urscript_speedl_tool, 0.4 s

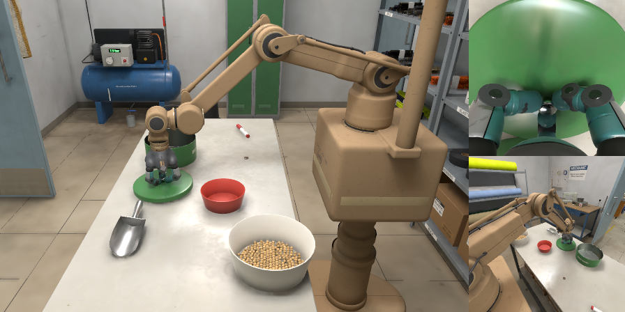R -242 633 1087, 0 100 0, -96 0 26, 16, tips 0 -18 107, 16 9 109, -16 9 109. Camera 663, 0 45 89, 100 0 0

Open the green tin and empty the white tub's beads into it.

speedl(in_tool([0.000, 0.000, 0.007, 0.01, 0.00, 0.00]), a=5)
rq_move(253)
set_thumb([0.000, 0.000, 0.000])
set_index([0.000, 0.000, 0.000])
set_middle([0.000, 0.000, 0.000])
